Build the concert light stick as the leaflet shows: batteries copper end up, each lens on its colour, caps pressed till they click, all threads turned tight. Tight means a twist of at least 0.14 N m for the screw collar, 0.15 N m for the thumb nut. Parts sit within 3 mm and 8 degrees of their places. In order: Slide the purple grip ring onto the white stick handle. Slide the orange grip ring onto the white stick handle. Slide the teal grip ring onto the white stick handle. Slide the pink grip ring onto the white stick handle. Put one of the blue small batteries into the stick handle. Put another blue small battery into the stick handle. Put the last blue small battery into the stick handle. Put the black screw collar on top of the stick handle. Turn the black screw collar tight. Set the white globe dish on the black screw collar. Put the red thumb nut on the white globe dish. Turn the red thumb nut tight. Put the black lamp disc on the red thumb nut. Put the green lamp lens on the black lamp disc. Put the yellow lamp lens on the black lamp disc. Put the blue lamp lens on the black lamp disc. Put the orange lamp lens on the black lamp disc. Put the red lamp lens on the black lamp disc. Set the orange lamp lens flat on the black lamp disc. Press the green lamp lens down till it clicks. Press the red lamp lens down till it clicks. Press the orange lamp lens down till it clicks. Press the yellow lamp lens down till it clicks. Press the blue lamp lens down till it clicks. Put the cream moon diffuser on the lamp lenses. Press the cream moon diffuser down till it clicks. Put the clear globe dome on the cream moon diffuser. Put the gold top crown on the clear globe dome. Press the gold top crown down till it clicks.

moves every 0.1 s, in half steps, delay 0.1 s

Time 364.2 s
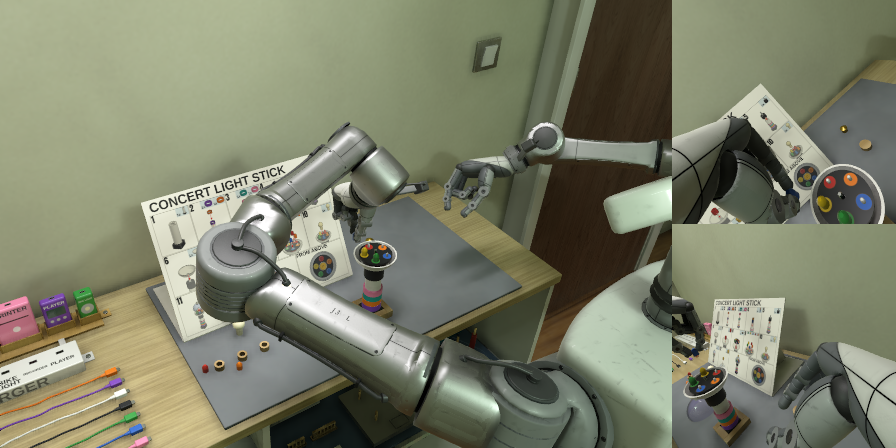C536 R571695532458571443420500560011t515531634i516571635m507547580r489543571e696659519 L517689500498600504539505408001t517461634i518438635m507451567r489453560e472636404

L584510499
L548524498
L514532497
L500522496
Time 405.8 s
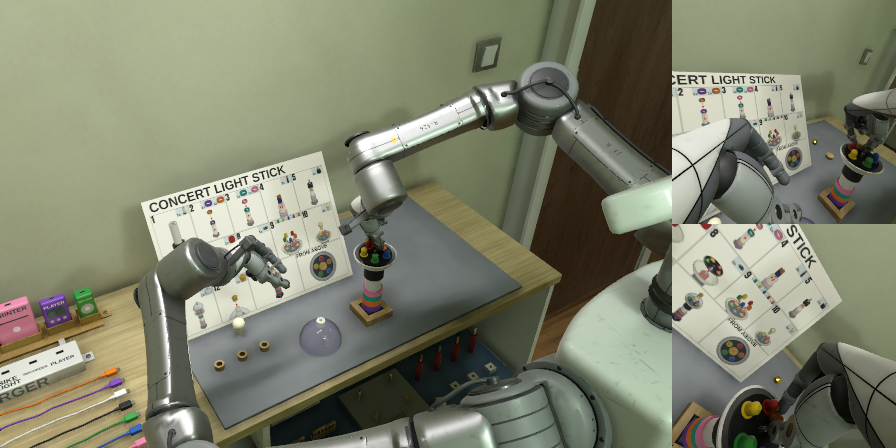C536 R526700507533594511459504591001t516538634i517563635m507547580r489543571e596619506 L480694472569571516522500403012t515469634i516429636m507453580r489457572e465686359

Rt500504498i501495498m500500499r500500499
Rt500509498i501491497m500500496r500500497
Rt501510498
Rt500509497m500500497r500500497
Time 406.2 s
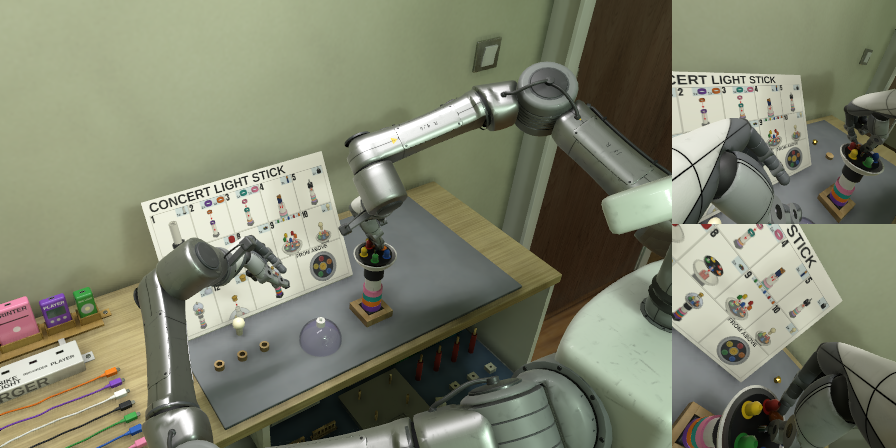C536 R526700507533594511459504591000t517538634i517561635m507547579r489543570e596619506 L480695472569571516522500403012t515469634i516429636m507453580r489457572e465686359

Rt501509497i502491497m500500497r500500497
Rt501509497m500500497r500500497
Rt500509498m500500497r500500497
Rt501509498i501491497m500500497r500501497
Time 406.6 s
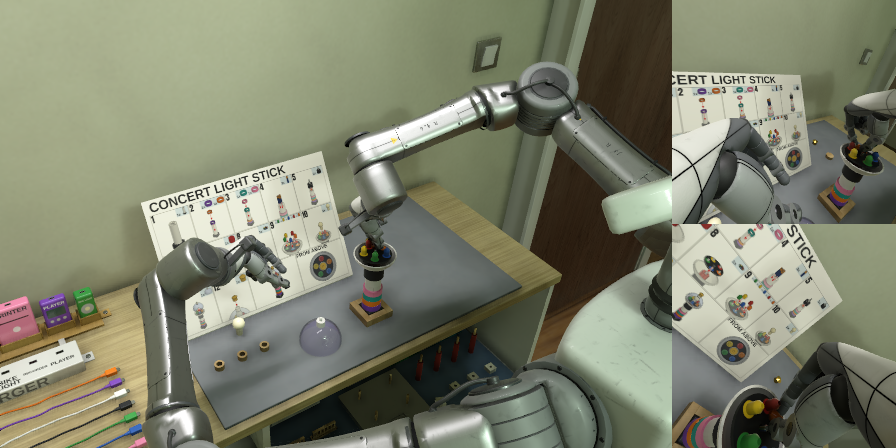C536 R526700507533594511459504591000t517540634i518561635m507547574r489544566e596619506 L480695472569571516522500403012t515469634i516429636m507453580r489457572e465686359

hold
Rt501509497m500500497r500501497
hold
Rt501509497m500500497r500501498
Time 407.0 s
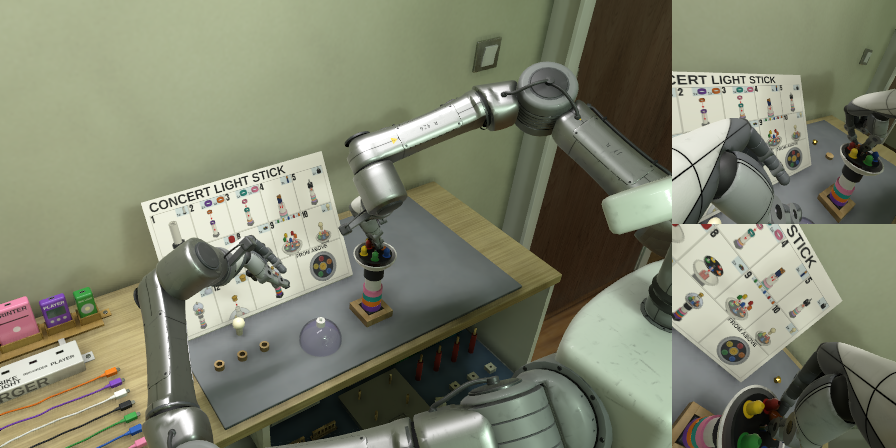C536 R526700507533594511459504591000t517540634i517561635m507548571r489545562e596619506 L480694472569571516522500403012t515469634i516429636m507453580r489457572e465686359

R502496501
hold
R504494500
hold
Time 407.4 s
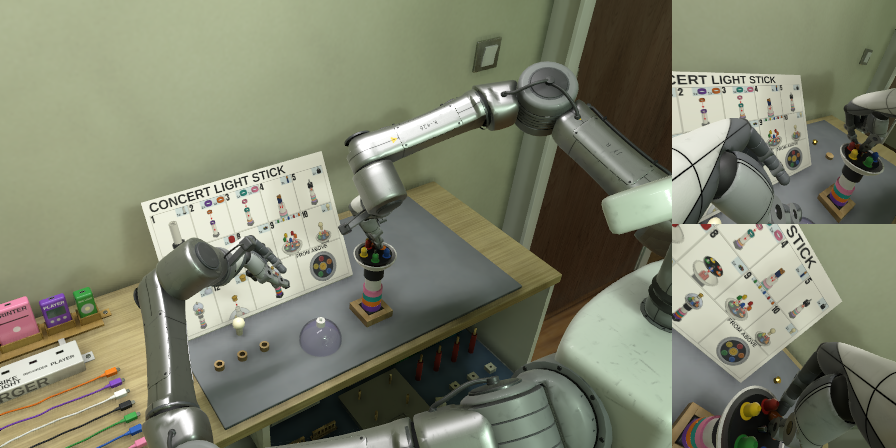C536 R526700507533594511459504591000t517540634i517561635m507548568r489546561e596618506 L480695472569571516522500403012t515469634i516429636m507453580r489457572e465686359

hold
hold
R503496499
R504492500
R504488500
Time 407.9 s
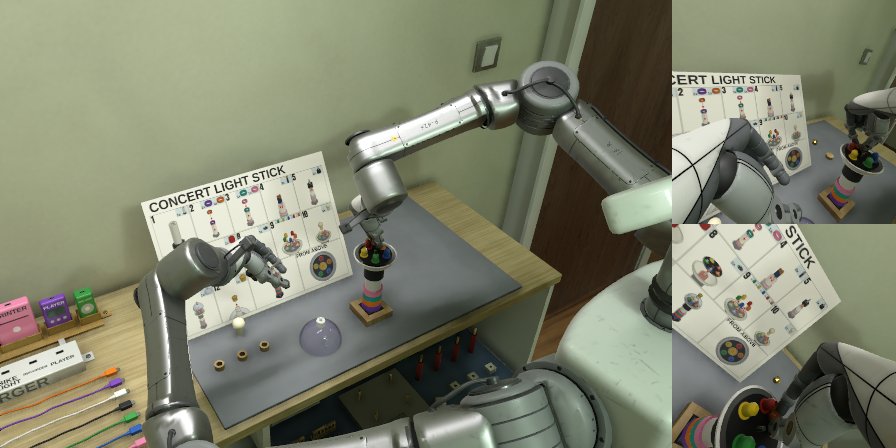C536 R526699507533594511459504591000t517540634i517561635m507548568r489546561e597618506 L480694472569571516522500403012t515469634i516429636m507453580r489457572e465686359

R504484500
R504482500
R505480498
R505482498
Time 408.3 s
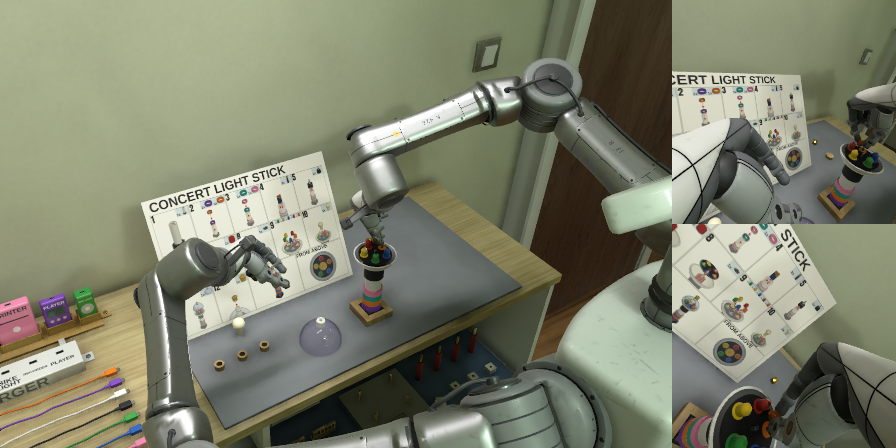C536 R526697507533594511459504591000t517540634i517561635m507548568r489546561e597617506 L480694472569571516522500403012t515469634i516429636m507453580r489457572e465686359

R504484500
hold
hold
hold
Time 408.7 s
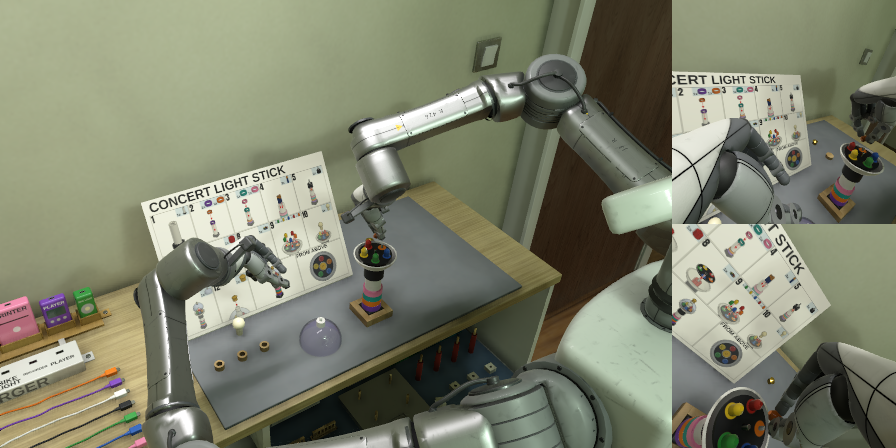C536 R526694507533594511459504591000t517540634i517561635m507548568r489546561e598615506 L480694472569571516522500403012t515469634i516429636m507453580r489457572e465686359

R506498500494500510500
R510498502489500523500
R516498504483500532500
R517498505480498539500
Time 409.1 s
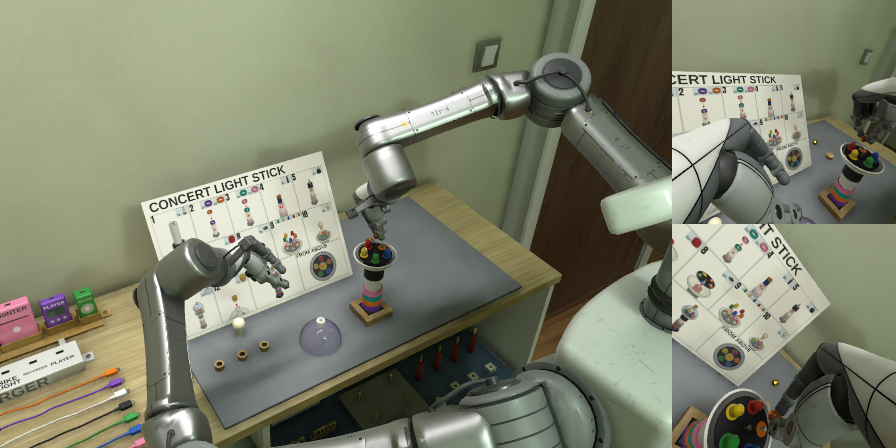C536 R527694507525597507459504591000t517540634i517561635m507548568r489546561e603615509 L480695472569571516522500403012t515469634i516429636m507453580r489457572e465686359

R517498505475498546500
R517500505471498551500
R519504506470500555500
R519506507469500556500
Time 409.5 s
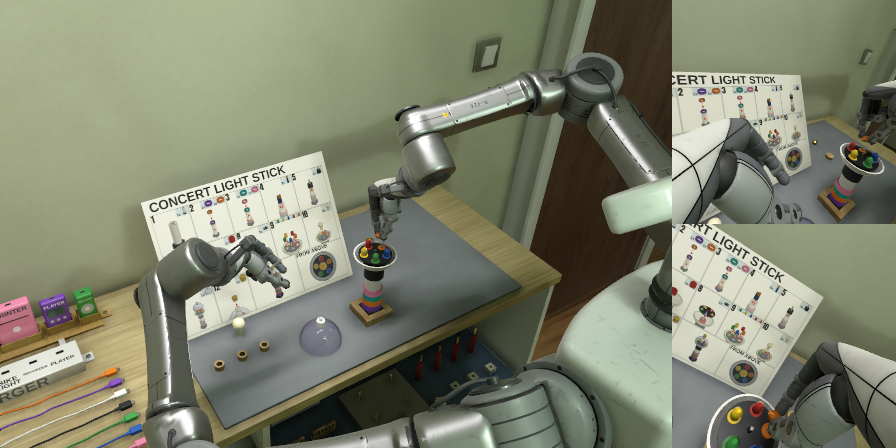C536 R528694508493599490456506589000t517540634i517561635m507548568r489546561e623620520 L480694472569571516523500403012t515469634i516429636m507453580r489457572e465686359

R519506507468498558500
R517508505470498559500
R517510505471500557500e594572518
R516510504470500553500
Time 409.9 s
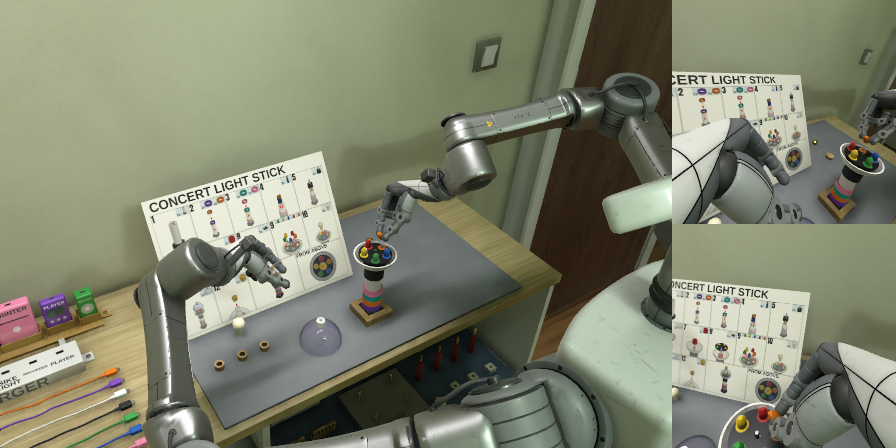C536 R530695508454583468452507587000t517540634i517561635m507548568r489546561e646633528 L480694472569571516523500403012t515469634i516429636m507453580r489457572e465686359

R512510503474498550500
R510510502476498544500
R508510501479500537500
R506508500484500528500
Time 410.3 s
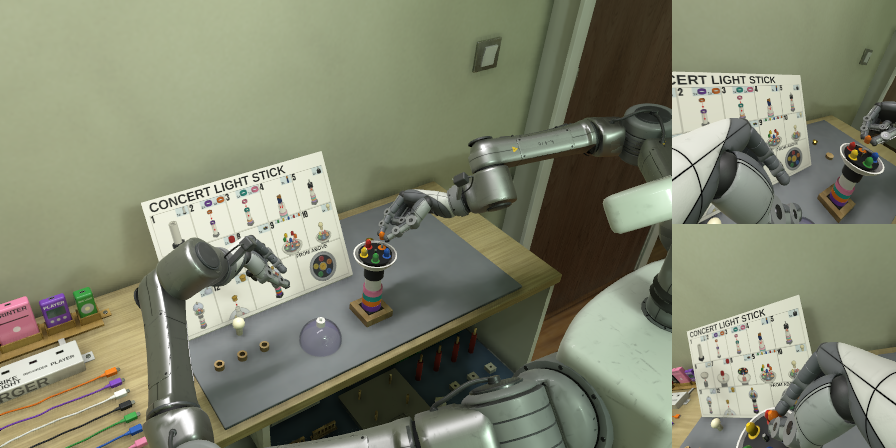C536 R531696508429554454449506586000t517540634i517561635m507548568r489546561e662649530 L480694472569571516523500403012t515469634i516429636m507453580r489457572e465686359

R504504500491500516500
hold
hold
hold
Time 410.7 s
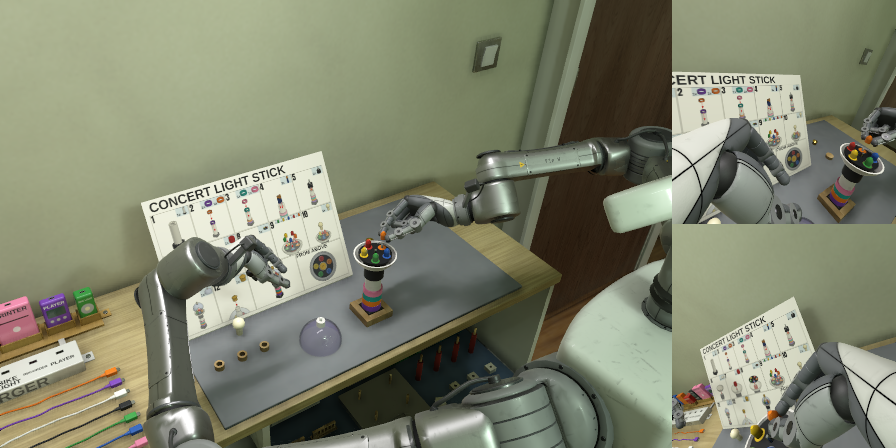C536 R532696508423541450448506585000t517540634i517561635m507548568r489546561e666659529 L480694472569571516522500403012t515469634i516429636m507453580r489457572e465686359

R501500498501500503500
hold
R503502499501500498500
R503506499504500495500
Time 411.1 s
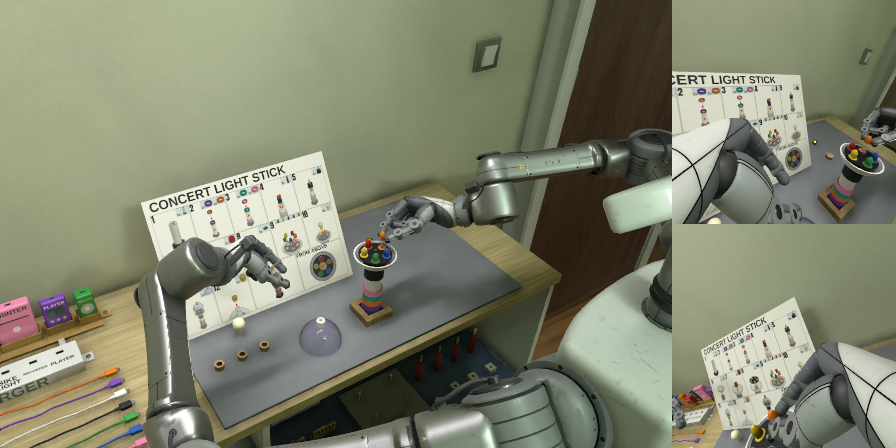C536 R532696508423540450448505585000t517540634i517561635m507548568r489546561e667660529 L480694472569571516522500403012t515469634i516429636m507453580r489457572e465686359

R503510499507500494500
R503510499507500494500
R503508499504500495500
hold
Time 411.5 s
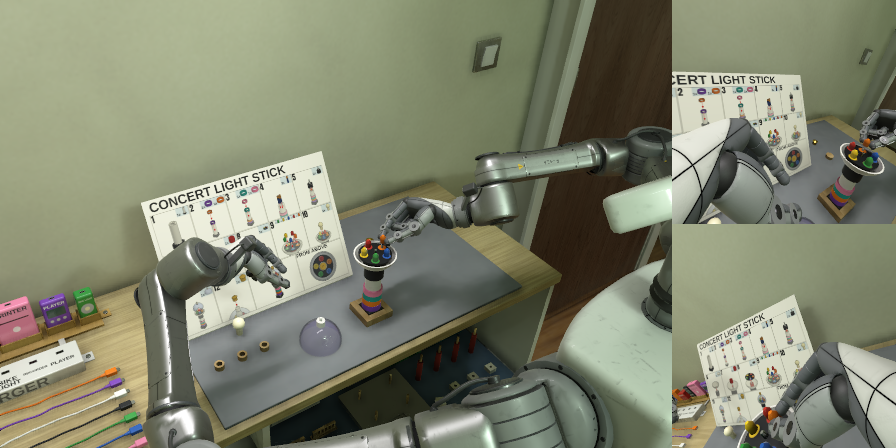C536 R532699509425545452448504585000t517540634i517561635m507548568r489546561e666659529 L480694472569571516522500403012t515469634i516429636m507453580r489457572e465686359

hold
hold
hold
hold
R501498498
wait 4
R503500499501500503500
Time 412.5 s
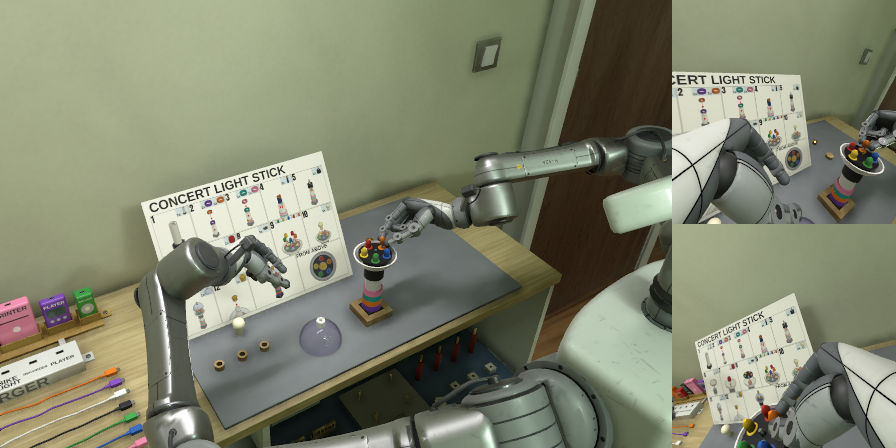C536 R532699508425546452448504585000t517540634i517561635m507548568r489546561e665658530 L480694472569571516522500403012t515469634i516429636m507453580r489457572e465686359

R501506498
R501510498
R503506499
hold
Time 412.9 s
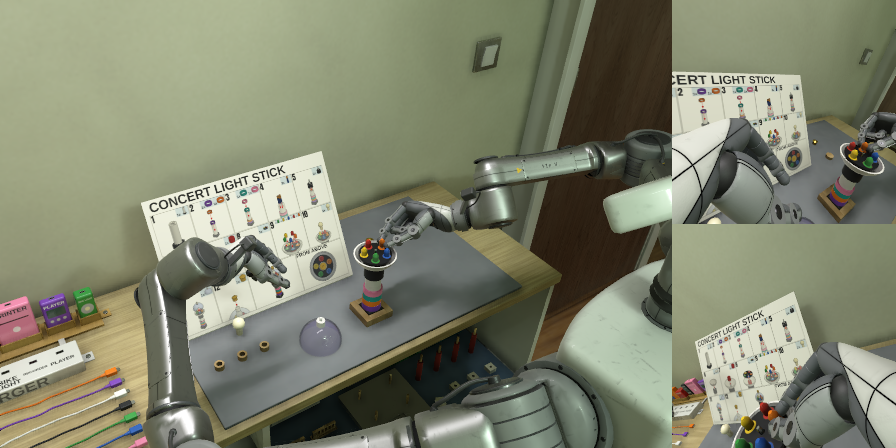C536 R531701508425545452448503585000t517540634i517561635m507548568r489546561e665661529 L480694472569571516522500403012t515469634i516429636m507453580r489457572e465686359

R503498499
hold
Rt501507498i501493498m500501499r500501500
Rt500502499i500498499m500501500
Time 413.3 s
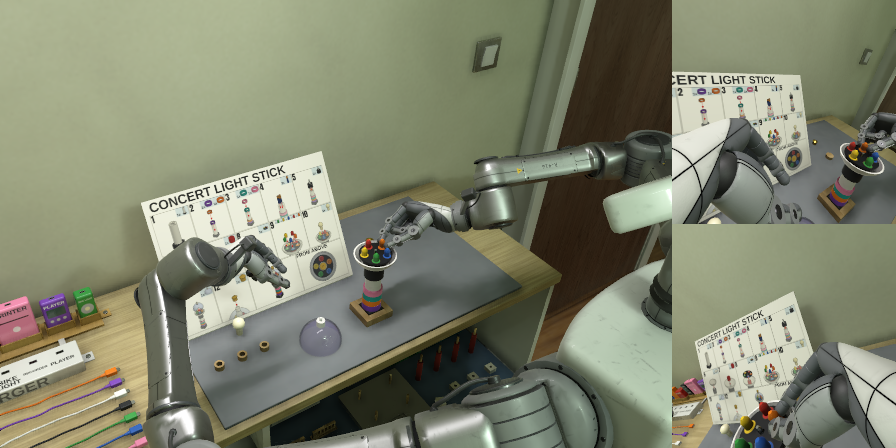C536 R532701508425545452448503585000t517540634i517561635m507548568r489546561e665661529 L480694472569571516522500403012t515469634i516429636m507453580r489457572e465686359

Rt500499500i500501500m500499500r500499500
Rm500499501r500499500
Ri500501500
Rt500499500
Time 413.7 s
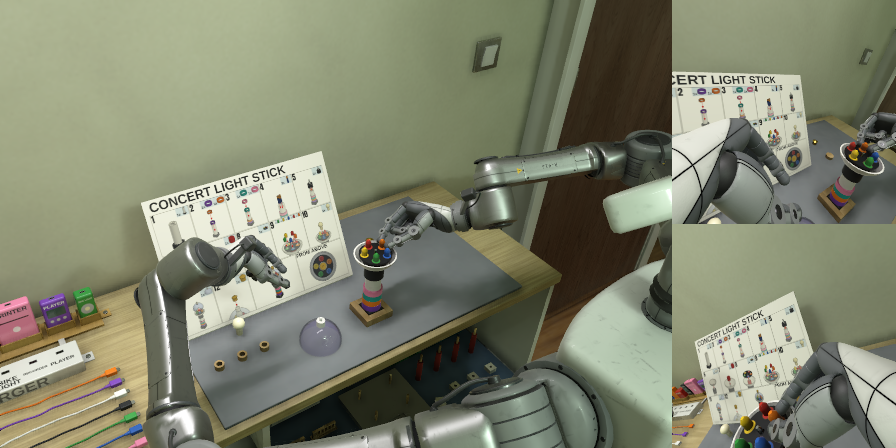C536 R532701508425545452448503585001t517538634i517563635m507547569r489545561e665661529 L480694472569571516522500403012t515469634i516429636m507453580r489457572e465686359

Rt500497500i500503500
Rt499493500i499506500m500500502r500499503
Ri499506500m500497504r500499506
Ri499504500m499499507r500499506
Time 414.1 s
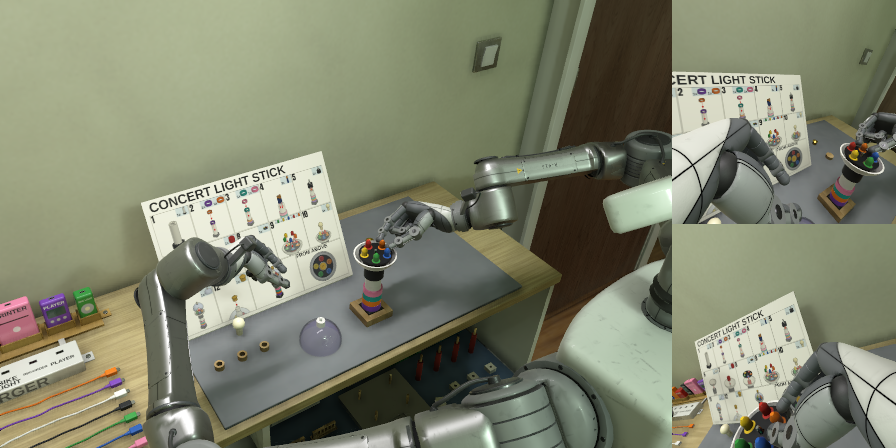C536 R532701508425545452448503585007t516534634i517567635m507547570r489545562e665661529 L480694472569571516522500403012t515469634i516429636m507453580r489457572e465686359

Rm499501505r500499506
Rm500500504r500499505
Rm500500502
Rm500500502
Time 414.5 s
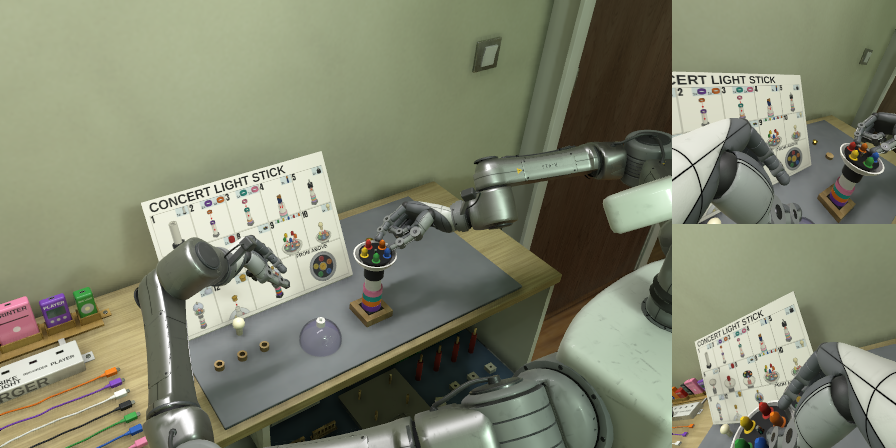C536 R532701508425545452448503585010t515531634i516570635m507546576r489543570e665661529 L480694472569571516522500403012t515469634i516429636m507453580r489457572e465686359

R503498499m500500502
R506494502m500500502
R511488504m500501502
R513482505
R511478504
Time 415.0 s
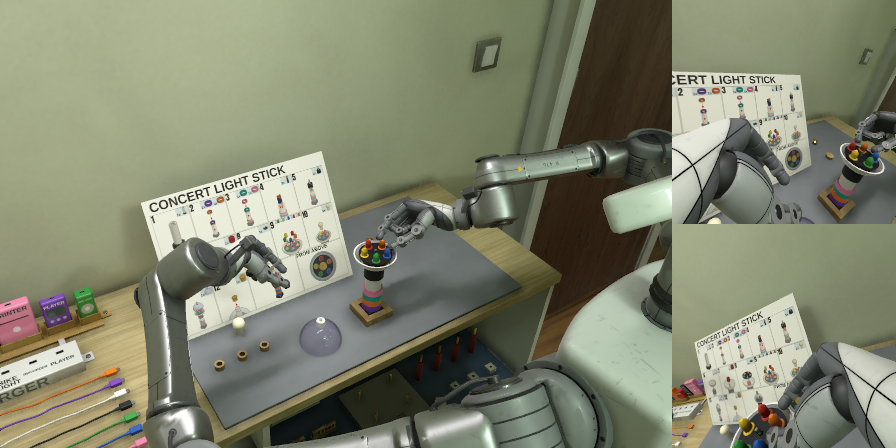C536 R532700509425545452448503585011t515531634i516570635m507546579r489543571e666660529 L480695472569571516522500403012t515469634i516429636m507453580r489457572e465686359

R509474504m500501501
R510472502
R506480500
hold
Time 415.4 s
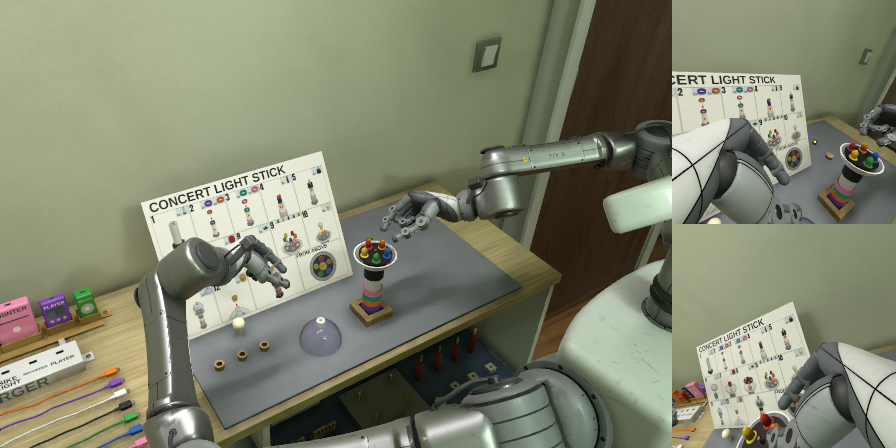C536 R534695510425545452448503585011t515531634i516570635m507547580r489543571e669654529 L480694472569571516522500403012t515469634i516429636m507453580r489457572e465686359

hold
hold
R498494495504502491500t500497500i500503500e480472503
R493490491510506480500
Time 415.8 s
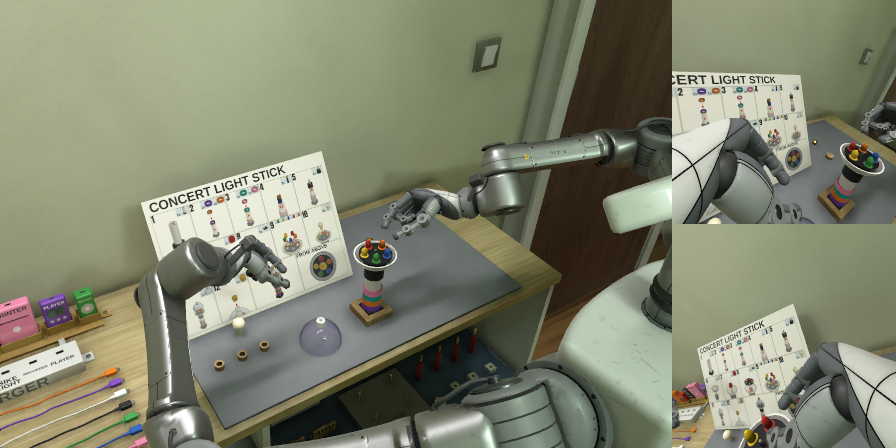C536 R534694511425546453448504585011t515531634i516570635m507547580r489543571e669654529 L480695472569571516522500403012t515469634i516429636m507453580r489457572e465686359

R486486486514508471500
R485486483517508464500
R481486482519510458500
R480486481522510455500
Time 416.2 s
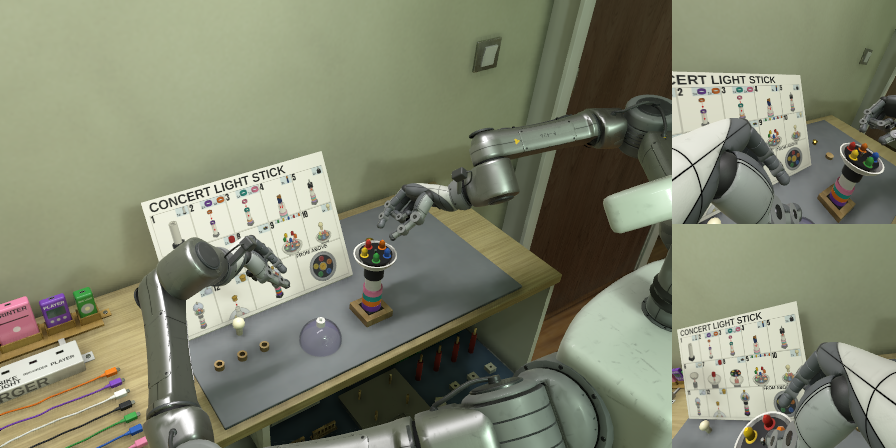C536 R532692508436567463454505589015t515528634i516573635m507547580r489543571e659642529 L480694472569571516522500403012t515469634i516429636m507453580r489457572e465686359

R478488480524510451500e392428485
R478492478524512449500
R478496478524512451500
R478500480521512452500
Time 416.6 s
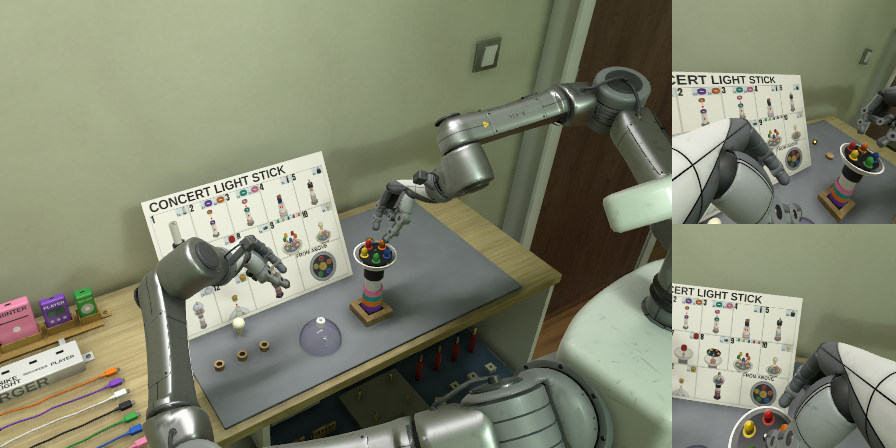C536 R528692505461590481464504593016t515528634i516573635m507547580r489543571e638628526 L480695472569571516522500403012t515469634i516429636m507453580r489457572e465686359

R479502483520510456500
R481504484520508461500
R484506485517508468500
R489504489512506475500
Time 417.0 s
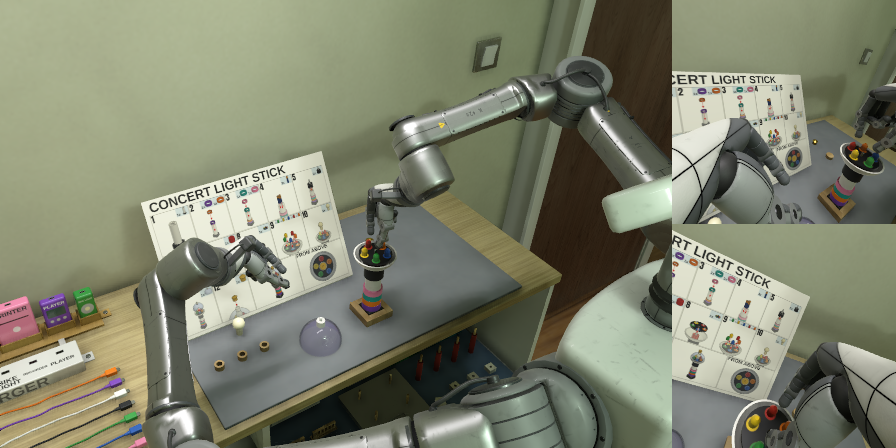C536 R524693502490599497471500596016t515528634i516573635m507547580r489543571e615620517 L480695472569571516522500403012t515469634i516429636m507453580r489457572e465686359

R496502494506504485500
hold
hold
hold
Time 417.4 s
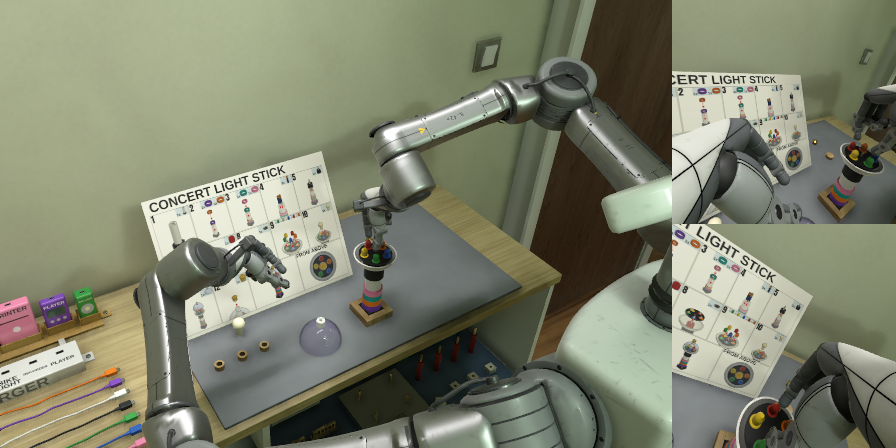C536 R523694501500600501474499597016t515528634i516573635m507547580r489543571e606619513 L480695472569571516522500403012t515469634i516429636m507453580r489457572e465686359

R503510499504500501500
R503522497506500502500
R505526498506500502500
R505524498504500500500
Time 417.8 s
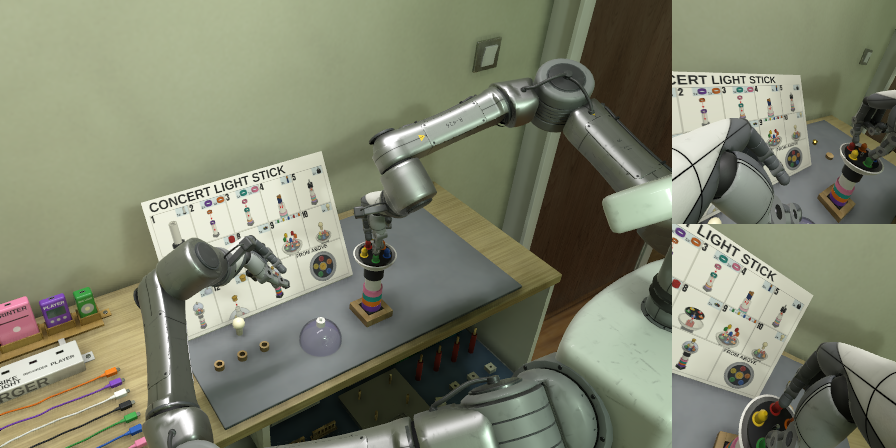C536 R523696501498600504474496596016t515528634i516573635m507547580r489543571e605619513 L480694472569571516522500403012t515469634i516429636m507453580r489457572e465686359

R504526501503500499500
R503524503
hold
Rt500500501
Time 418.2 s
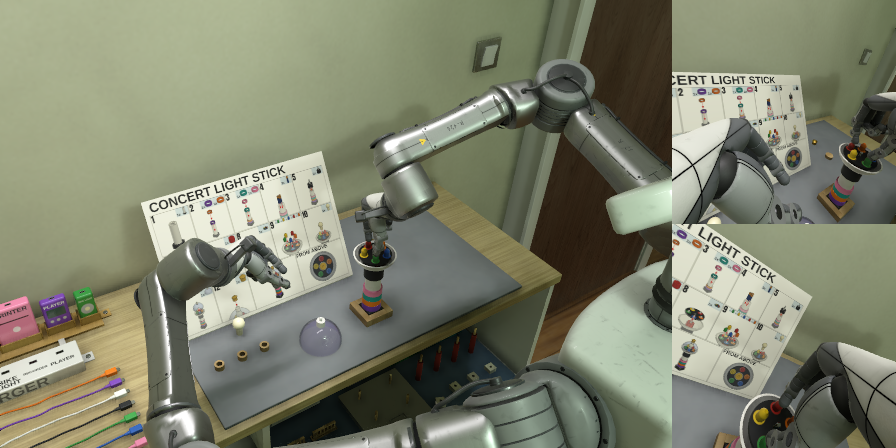C536 R524696501498600506474494596016t515528634i517573635m507547580r489543571e604619512 L480694472569571516522500403012t515469634i516429636m507453580r489457572e465686359

hold
R505524504494500498500
R504524506491500496500i499501501
R504524506491500496500
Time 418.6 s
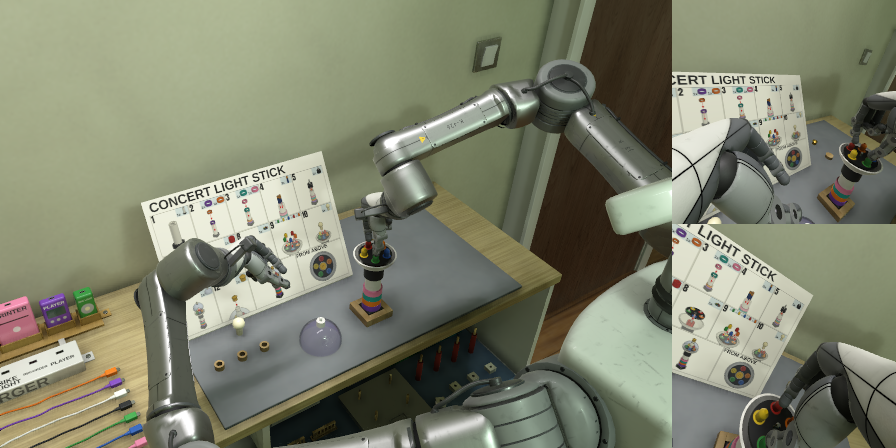C536 R523696501499600503474497596016t515528634i517572635m507547580r489543571e605620513 L480694472569571516522500403012t515469634i516429636m507453580r489457572e465686359

R503524503491500496500
R504524501493500497500
hold
hold
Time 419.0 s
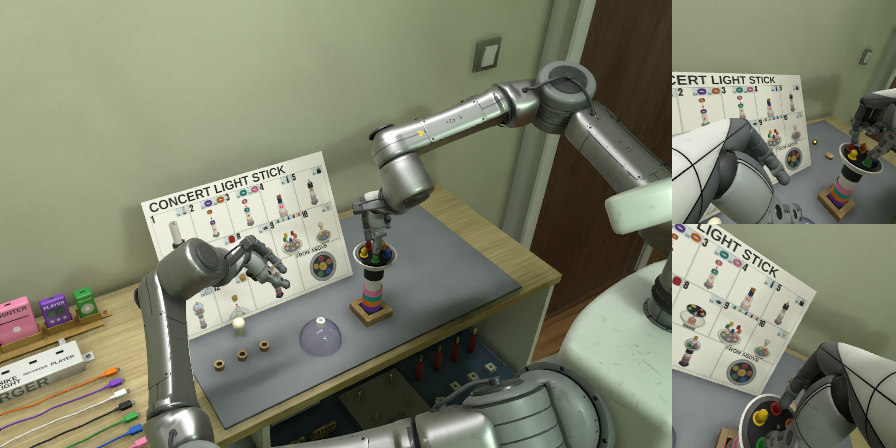C536 R523696501500600499474501597016t515527635i516572635m507547580r489543571e605621513 L480694472569571516522500403012t515469634i516429636m507453580r489457572e465686359

R506516500t500502500i500503501
R506508500
R504502500
R504498500
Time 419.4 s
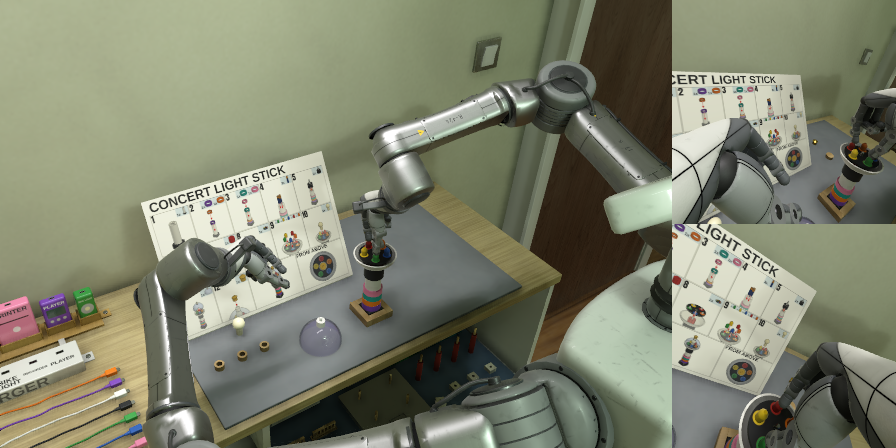C536 R523696502500600499474502596016t515528635i516573636m507547580r489543571e606621514 L480695472569571516522500403012t515469634i516429636m507453580r489457572e465686359

R504492500
R505486498500502500500t500501499
R507488499500512500500t500500499i500500499
R509494499502526501500t500499500i500499499
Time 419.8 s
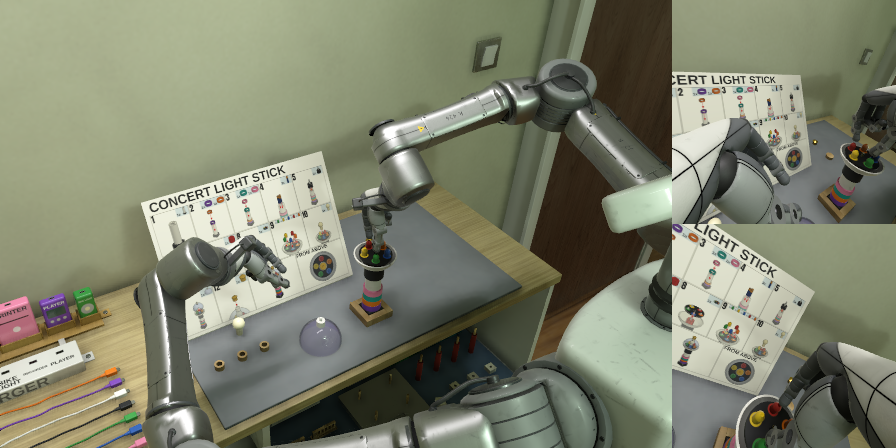C536 R524694502501600498476502597015t515530634i516575636m507547580r489543571e606620513 L480694472569571516522500403012t515469634i516429636m507453580r489457572e465686359

R511498500502544501500
R512498498502556501500i500499500
R512498496504556500500
R513498499504554500500
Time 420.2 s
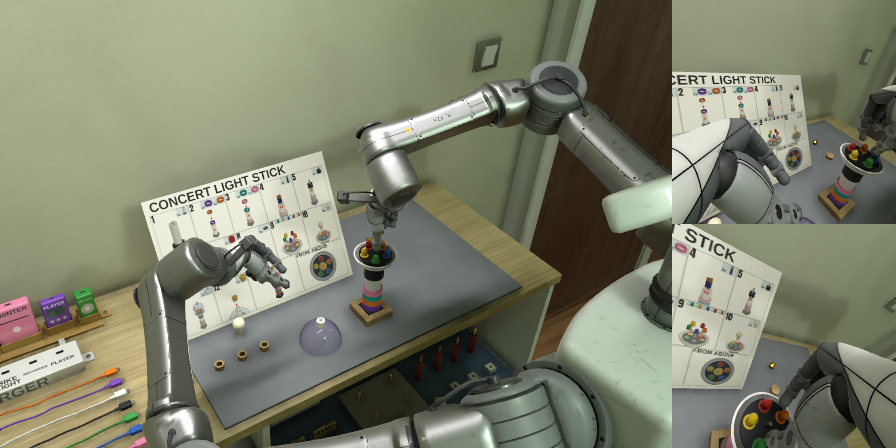C536 R526694501499600499509501600016t515528634i516573635m507547580r489543571e601620510 L480694472569571516522500403012t515469634i516429636m507453580r489457572e465686359

R513498499503544499500e469494475
R509498499501530498500e476482473
R504496500501514498500
R504498500
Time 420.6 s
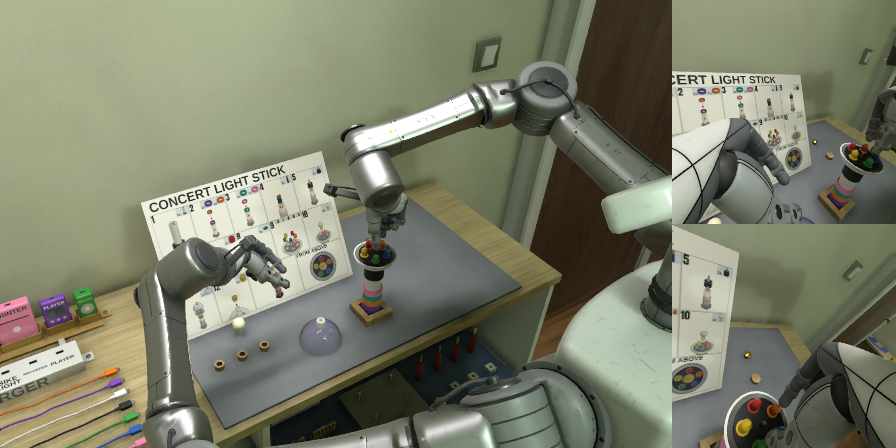C536 R527694501500600501537499593016t515528634i516573635m507547580r489543571e595618505 L480694472569571516522500403012t515469634i516429636m507453580r489457572e465686359

hold
hold
hold
hold
R503510499499500502500
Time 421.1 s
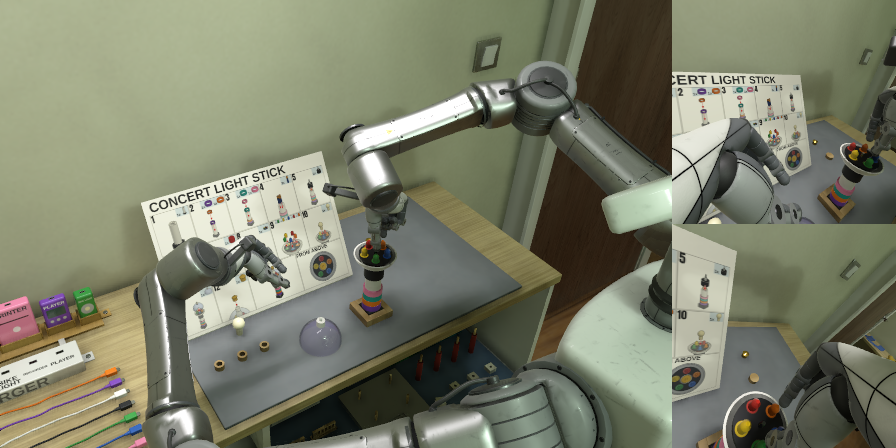C536 R527694502501600501538499593016t515528634i516573635m507547580r489543571e595618505 L480694472569571516522500403012t515469634i516429636m507453580r489457572e465686359

R503522499497500503500
R504528500495500502500
R504526500495500502500
R504526500
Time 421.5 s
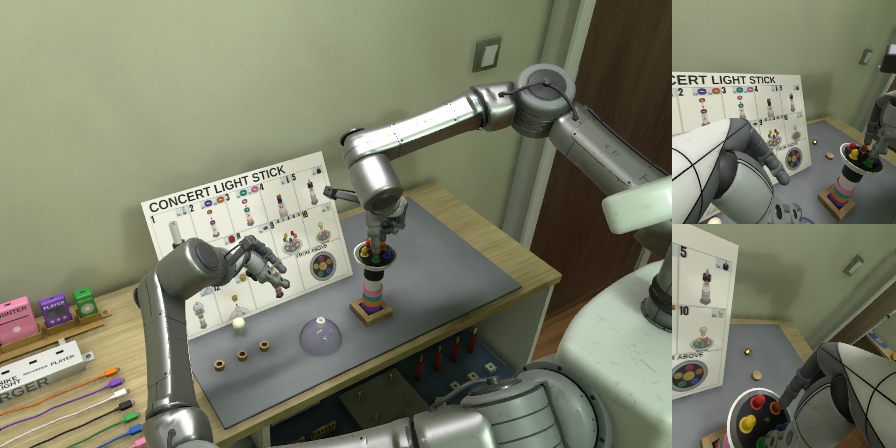C536 R527696501499600500538501593016t515528634i516573635m507547580r489543571e595619506 L480694472569571516522500403012t515469634i516429636m507453580r489457572e465686359

R502526501
R502526501496500499500
Ri499501501
R503524499t500502500
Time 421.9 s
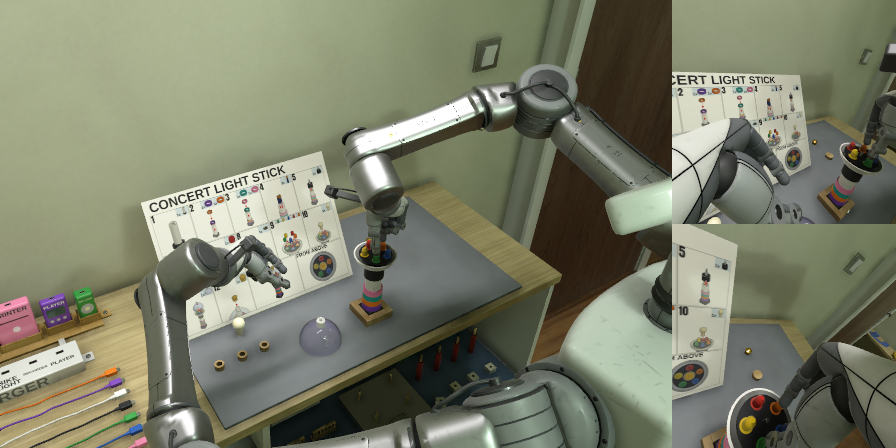C536 R527696501499600499538501592016t515527634i516572634m507547580r489543571e595620506 L480694472569571516522500403012t515469634i516429636m507453580r489457572e465686359

R503516499
R503508499i500502502
R503504499t500502499
R504498500
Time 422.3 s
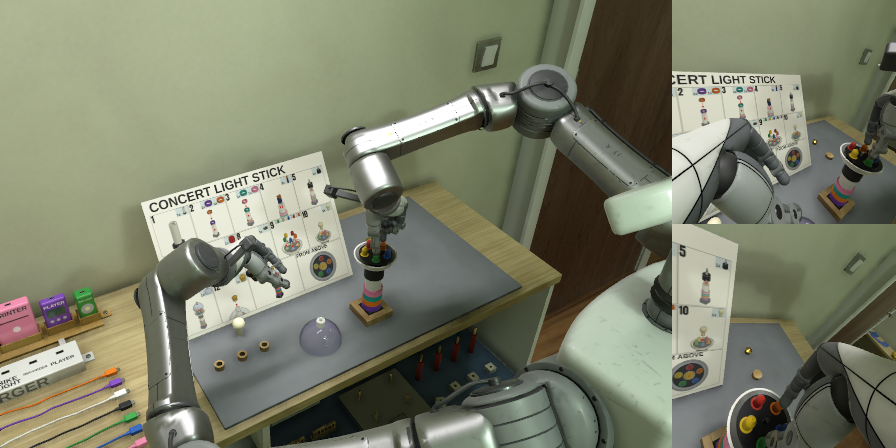C536 R527696501499600499538502593016t515528634i516573635m507547580r489543571e595620506 L480695472569571516522500403012t515469634i516429636m507453580r489457572e465686359

R504492500
R503488499499498502500t500501500
R503488497500480500500t500500501i500499499
R503494497500460500500
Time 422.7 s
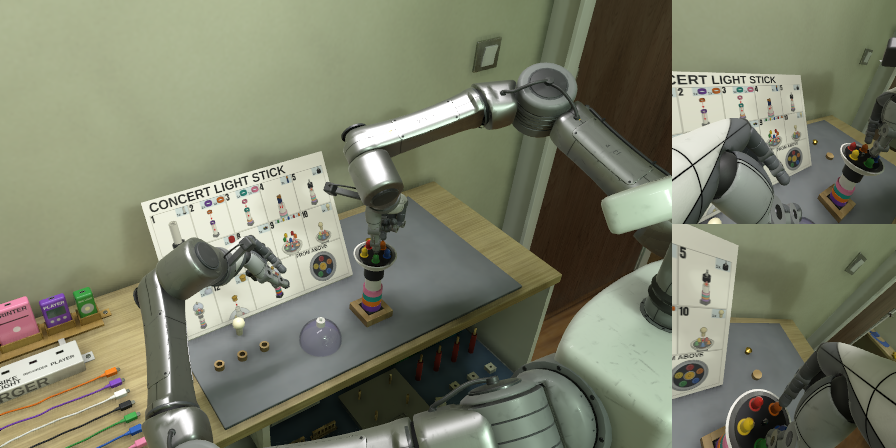C536 R527695502499600498537502593015t515529634i516574637m507547580r489543571e596619506 L480695472569571516522500403012t515469634i516429636m507453580r489457572e465686359

R501498496502440501500t500499500
R501498498502426501500
R501496498502418501500
R501496496502416501500
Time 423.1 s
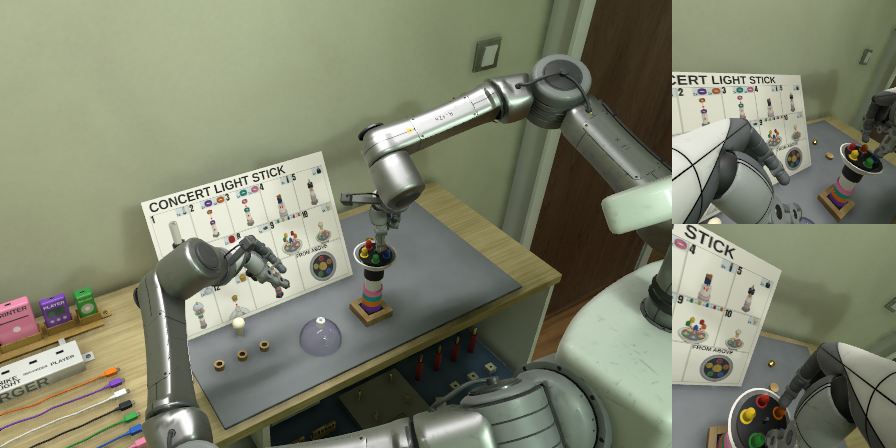C536 R527694501500600499496501600015t515529634i516573636m507547580r489543571e603616510 L480694472569571516522500403012t515469634i516429636m507453580r489457572e465686359

R501498496501416503500
R500498496499416502500
R499498497499416502500
R501498498499416502500e565530532
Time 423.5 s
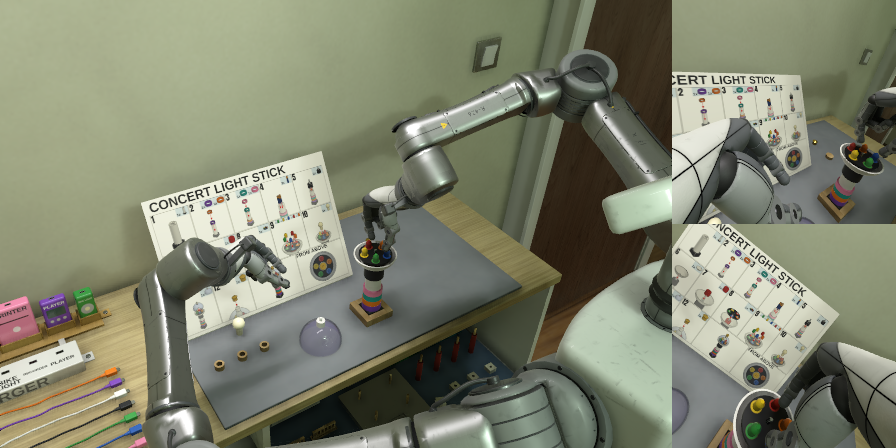C536 R526694500501600500438500578016t515528634i516573636m507547580r489543571e617617517 L480694472569571516523500403012t515469634i516429636m507453580r489457572e465686359

R503498499499420504500
R501496498499424504500
R500498500499438504500
R500498500499456504500
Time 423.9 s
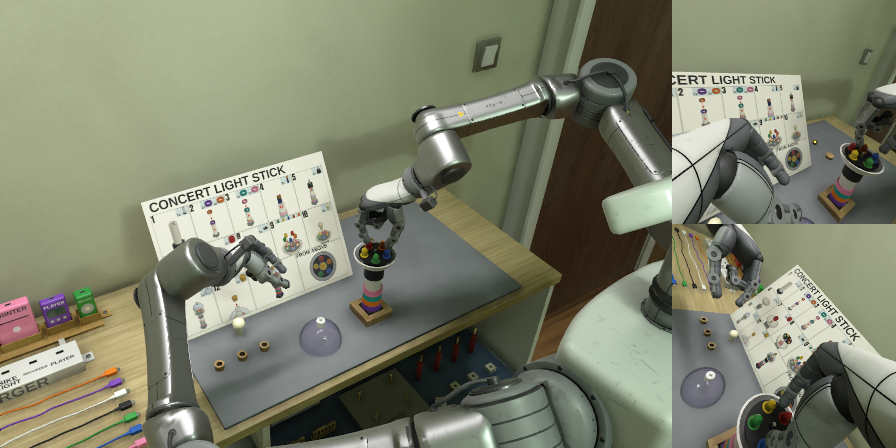C536 R526694500500600501404500528016t515528634i516573636m507547580r489543571e629624523 L480694472569571516523500403012t515469634i516429636m507453580r489457572e465686359

R502500501499476502500
R503500499
R503498499
hold
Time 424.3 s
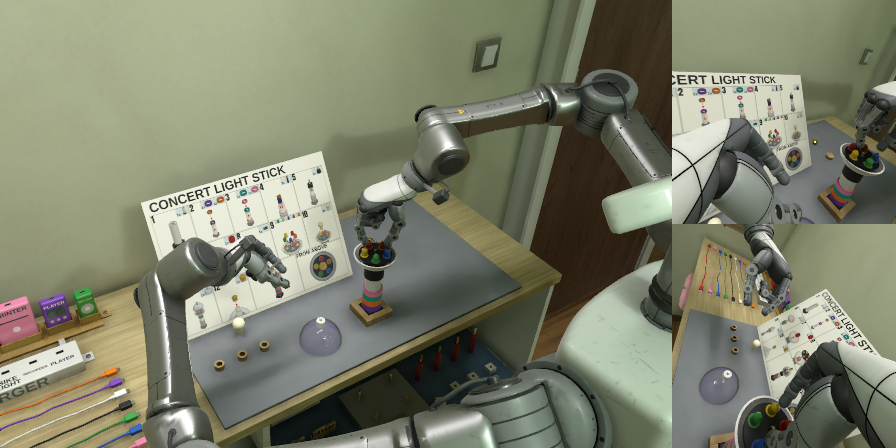C536 R525694500499600501400499507016t515528634i516573636m507547580r489543571e632629526 L480694472569571516522500403012t515469634i516429636m507453580r489457572e465686359

hold
R504508500499500504500
R505516498
R505518498500500504500
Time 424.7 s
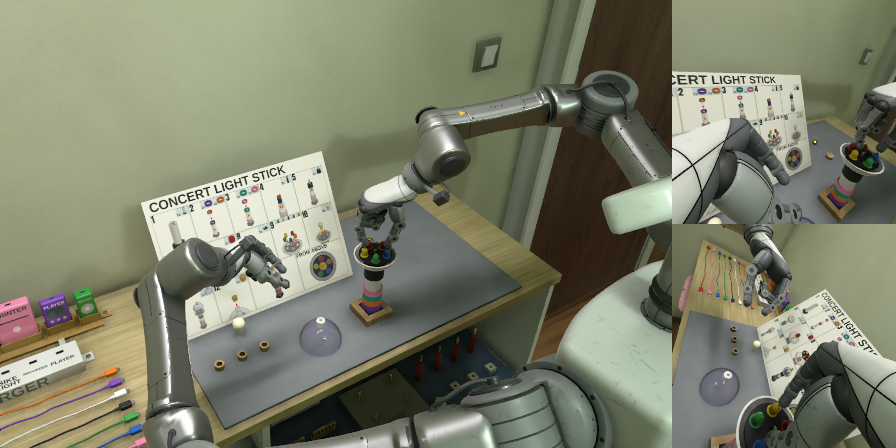C536 R526695500497600500400497508016t515528634i516573636m507547580r489543571e633630526 L480695472569571516522500403012t515469634i516429636m507453580r489457572e465686359

R503516499
R504522500501500503500
R504528501499500502500
R503528503499500502500
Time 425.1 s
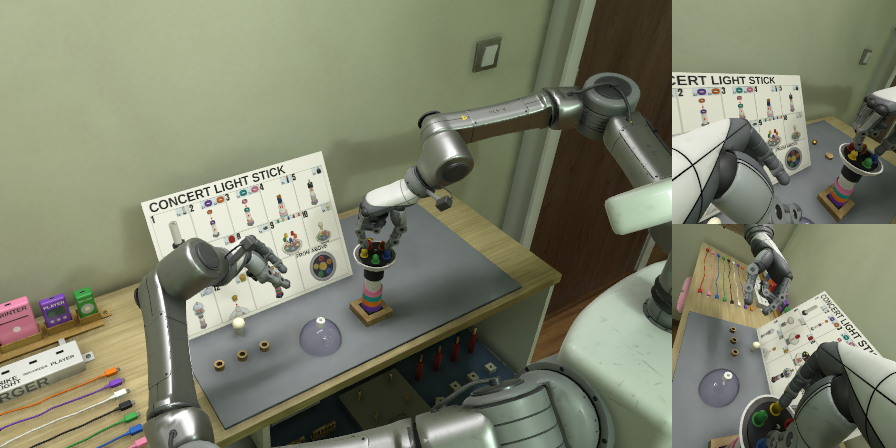C536 R526696499494600501400494508016t515528634i516573635m507547580r489543571e633631526 L480694472569571516522500403012t515469634i516429636m507453580r489457572e465686359

Rt500501501
hold
hold
hold
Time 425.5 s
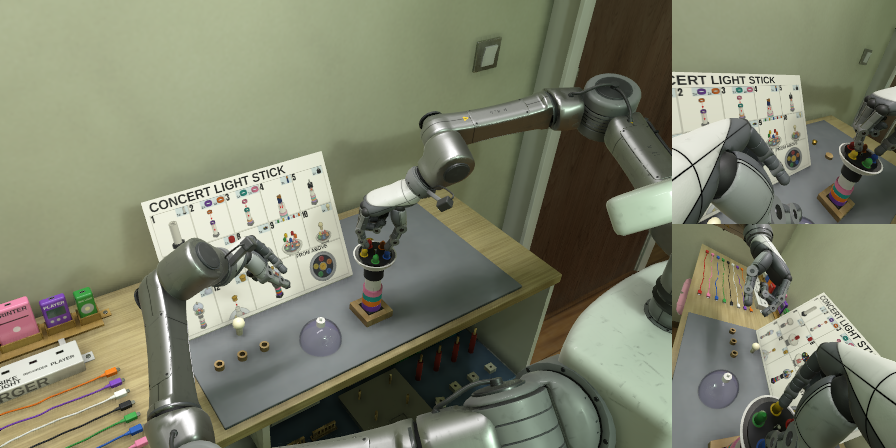C536 R526696499494600501400494508016t515527634i516573635m507547580r489543571e634631527 L480694472569571516522500403012t515469634i516429636m507453580r489457572e465686359

R503518503
R503510503t500502500
R501504503
R502500501
